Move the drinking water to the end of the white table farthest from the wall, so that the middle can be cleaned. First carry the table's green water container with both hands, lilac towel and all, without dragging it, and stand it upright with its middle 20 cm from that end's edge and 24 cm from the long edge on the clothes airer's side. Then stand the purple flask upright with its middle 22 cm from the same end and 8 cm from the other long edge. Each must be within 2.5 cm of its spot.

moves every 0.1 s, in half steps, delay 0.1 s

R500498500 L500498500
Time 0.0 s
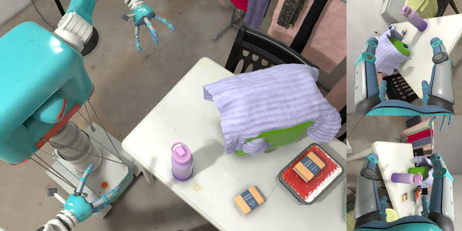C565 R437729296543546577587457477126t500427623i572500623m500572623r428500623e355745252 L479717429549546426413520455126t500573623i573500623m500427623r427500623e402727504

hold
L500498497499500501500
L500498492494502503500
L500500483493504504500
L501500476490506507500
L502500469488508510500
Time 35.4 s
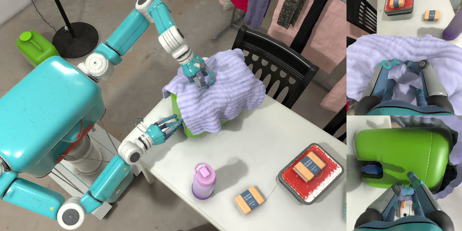C565 R495763365576514563553430452000t500518609i518500631m500527632r482500631e405772281 L525734386556575464480470407014t500510622i510500621m500483623r488500621e473719471

hold
R499494499
hold
Rt500501498
Rm500496499
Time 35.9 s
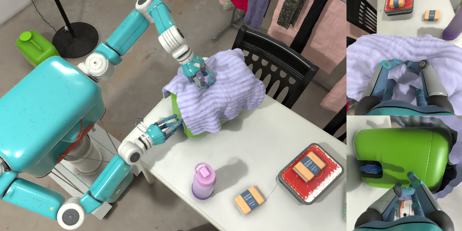C565 R495763365576514563553430452000t500519610i518500631m500527632r482500631e405771281 L525734387555575464480470407014t500510622i510500621m500483623r488500621e473719471

hold
R494494497t500501499m500497499 L501514496t500483489i478500484m500527482r525500483
R489494495t500501499m500501500 L501508496t500506500i501500498m500505496r501500498
R486494489 L500504497t500529503i531500503m500475501r470500503
R481494482 L500502497t500541502i541500502m500465500r461500502
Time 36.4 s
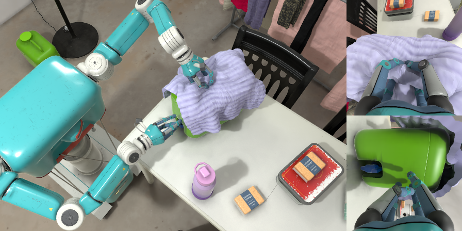C565 R494763365576514563553430452000t500519609i518500631m500526632r482500631e404772280 L525734386556575464480470407015t500511622i511500621m500482623r488500621e473719471

R471492478t500501499m500499500 L499500501t500536500i542500500m500463499r454500501
R464490474 Li523500498m500476498r456500497
R462490470t500502499 L499514504t500507499i509500499m500485498r457500496
R460490467e475502457 L499516504i501500500m500498500r457500494
R460490467m500498500e473498455 L499518504m500503500r457500493
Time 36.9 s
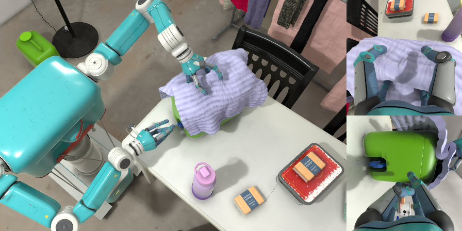C565 R486761358576513563552430452000t500520609i518500631m500527632r482500631e399775273 L525731386556574463479469407096t500553623i554500623m500444622r463500621e473719470

R461490466e472502460 L499520504m500505501r457500492
R461488466 L500520503r458500492
R464488466m500498500 L500522503r458500491
R464488466 L497522503r459500491
R462486464m500499500 L497522503r459500490
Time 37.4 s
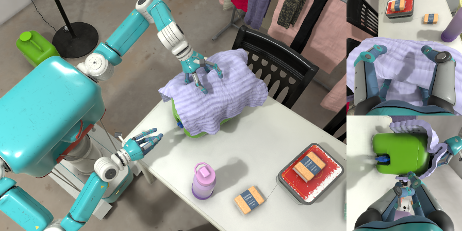C565 R475759348576513563552430452000t500520609i518500631m500528632r482500631e391775262 L525729387556574463479469407093t500553623i553500623m500447623r452500621e473719470

R464486463m500496500 L500522503r461500490
R465488464 L500524503r462500490
R465488464 L499524504r464500490
R464486463m500495500 L499522504r465500491
R464486463 L499522504r467500491
